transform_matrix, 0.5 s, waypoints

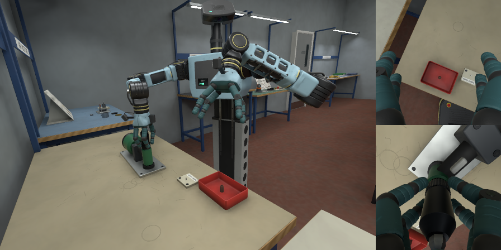R 505 -85 123, 0 0 -100, -89 -45 0, 25, tips 18 -21 131, 19 21 131, -19 21 131, -19 -20 131. L 505 266 280, 55 4 -83, 7 -100 0, 112, tips 19 66 131, 19 -66 131, -19 -66 131, -19 66 131. Base. Camera 948 521 399, -74 -62 -27, -63 78 -6
right matrix: 0.453 -0.892 0.002 0.505 -0.892 -0.453 0.001 -0.085 0.000 -0.002 -1.000 0.123; gripper: 0.025; thumb: 0.018 -0.021 0.131; index: 0.019 0.021 0.131; middle: -0.019 0.021 0.131; ring: -0.019 -0.020 0.131
left matrix: 0.829 0.072 0.554 0.505 0.059 -0.997 0.041 0.266 0.556 -0.002 -0.831 0.280; gripper: 0.112; thumb: 0.019 0.066 0.131; index: 0.019 -0.066 0.131; middle: -0.019 -0.066 0.131; ring: -0.019 0.066 0.131
base: 0.000 0.000 0.000

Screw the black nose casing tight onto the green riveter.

right matrix: 0.322 -0.947 0.000 0.505 -0.947 -0.322 0.000 -0.085 0.000 0.000 -1.000 0.123; gripper: 0.015; thumb: 0.018 -0.014 0.132; index: 0.019 0.018 0.131; middle: -0.019 0.014 0.132; ring: -0.019 -0.016 0.131
left matrix: 0.829 0.072 0.555 0.504 0.059 -0.997 0.041 0.266 0.556 -0.001 -0.831 0.281
